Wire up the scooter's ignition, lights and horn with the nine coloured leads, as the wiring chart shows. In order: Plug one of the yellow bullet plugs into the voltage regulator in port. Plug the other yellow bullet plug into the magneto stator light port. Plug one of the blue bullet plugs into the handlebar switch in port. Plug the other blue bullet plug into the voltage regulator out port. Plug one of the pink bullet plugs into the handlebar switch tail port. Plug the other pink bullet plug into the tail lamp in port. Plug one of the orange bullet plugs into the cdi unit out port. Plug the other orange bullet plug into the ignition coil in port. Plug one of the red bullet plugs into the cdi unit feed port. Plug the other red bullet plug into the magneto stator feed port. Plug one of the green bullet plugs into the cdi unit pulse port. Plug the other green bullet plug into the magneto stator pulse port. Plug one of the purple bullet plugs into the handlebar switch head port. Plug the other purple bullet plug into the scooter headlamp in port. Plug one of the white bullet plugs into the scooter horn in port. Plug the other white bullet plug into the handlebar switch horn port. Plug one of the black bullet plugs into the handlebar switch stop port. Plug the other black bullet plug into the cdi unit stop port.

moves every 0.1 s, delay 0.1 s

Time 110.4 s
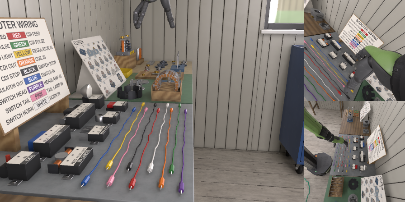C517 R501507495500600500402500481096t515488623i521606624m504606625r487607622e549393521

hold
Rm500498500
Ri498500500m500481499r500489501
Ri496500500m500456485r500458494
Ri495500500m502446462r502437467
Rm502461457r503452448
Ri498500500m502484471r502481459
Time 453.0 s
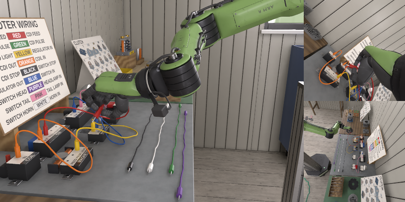C517 R468555402454578543415447505001t518534606i518557608m506545564r490543556e532510452

B564500506
B561500506
B555500506
B547500506
Rt499504498 B536500504
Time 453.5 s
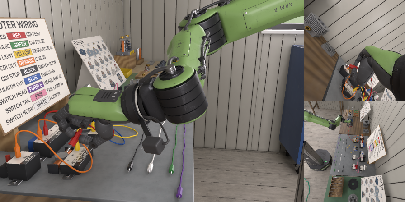C517 R465555365453578542415447503001t518534606i518557608m506545564r490543556e528510417

B524500503
B511500501
hold
hold
hold
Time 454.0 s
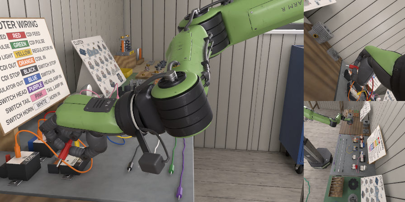C517 R464554356453578542415447503001t517534606i518557608m506545564r490543556e527510405

hold
hold
hold
hold
R497501507504502499500
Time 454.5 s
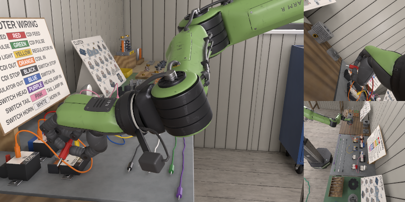C517 R464555356453578542415447503001t517534606i518557608m506545564r490543556e527510405

R494503514508503497500
R492505520511504496500
R491506525513505495500
R490506528514506494500
R490506529515506493500
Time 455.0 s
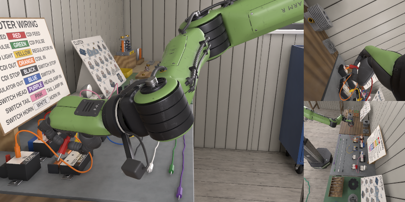C517 R461557366461572558412453500001t517534606i518557608m506545564r490543556e527511405

R489506529514506492500
R489506530514506491500
R489507530514505490500
R490507531513505489500
R489508531512504489500
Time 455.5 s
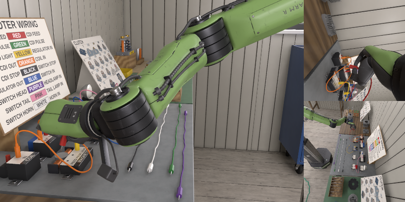C517 R455560383480558579405468499001t517534606i518557608m506545564r490543556e528514404

R489508532512503488500
R488509532511502487500
R489511531509502487500t501505498m500500499
R490514528507499488500t501506497i501494497
R492516523506497490500t501507497
